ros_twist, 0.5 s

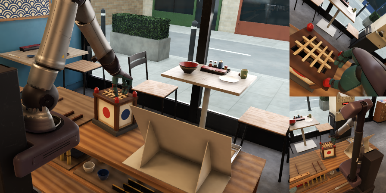R 526 28 1064, 0 0 -100, 100 -7 0, 38, tips 15 20 125, 24 73 126, 7 73 126, -9 41 66, -21 39 60. Base. Camera -459 -744 1580, 77 50 -39, 56 -83 5

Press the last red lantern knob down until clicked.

twist: {linear: {x: -0.006, y: -0.001, z: -0.015}, angular: {x: 0.00, y: 0.00, z: 0.00}}
gripper: {position: 0.038}
thumb: {thumb_x: 0.000, thumb_y: 0.000, thumb_z: 0.000}
index: {index_x: 0.000, index_y: 0.000, index_z: 0.000}
middle: {middle_x: 0.000, middle_y: 0.000, middle_z: 0.000}
ring: {ring_x: 0.000, ring_y: 0.000, ring_z: 0.000}
little: {little_x: 0.000, little_y: 0.000, little_z: 0.000}
cmd_vel: {linear: {x: 0.000, y: 0.000}, angular: {z: 0.000}}
